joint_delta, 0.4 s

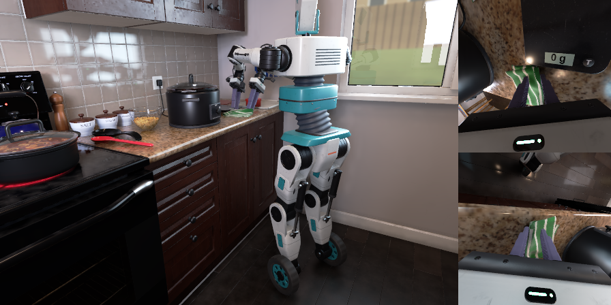R joints 67 17 -70 94 84 -79 47, 417 78 950, -11 46 -88, -38 80 47, 32. L joints 96 -4 -122 43 113 -102 -112, 514 124 949, -29 38 -88, 38 -80 -47, 32. Torso joints 402. Base. Camera -963 1103 1226, 81 -51 -31, -54 -84 -3

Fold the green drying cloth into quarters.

R552484495509498444540500 L540545538563511523521500 B500500500
